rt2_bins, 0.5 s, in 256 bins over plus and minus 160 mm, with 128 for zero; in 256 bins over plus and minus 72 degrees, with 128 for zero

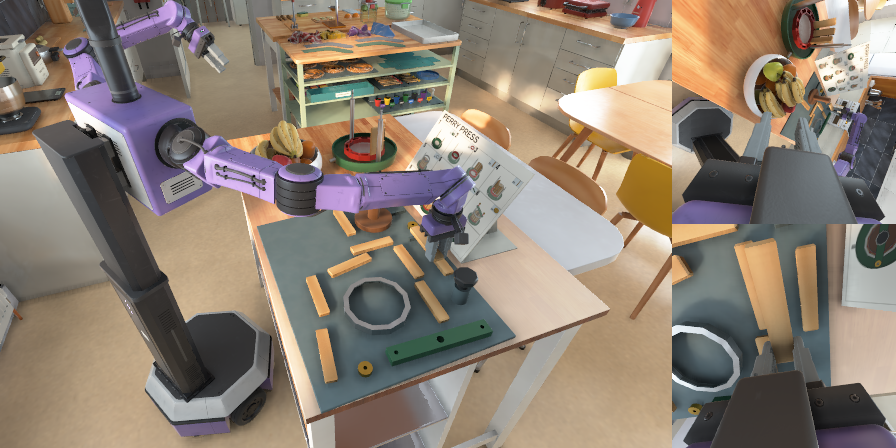R 375 -737 998, 2 3 -100, 87 -49 0, 26. L 476 206 1261, 23 -69 -69, 0 -71 70, 34. Base. Camera -318 -1001 1674, 58 51 -64, 65 -76 -1

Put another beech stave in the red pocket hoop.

0 139 198 199 136 125 133 255 140 121 123 127 121 135 163 128 128 128
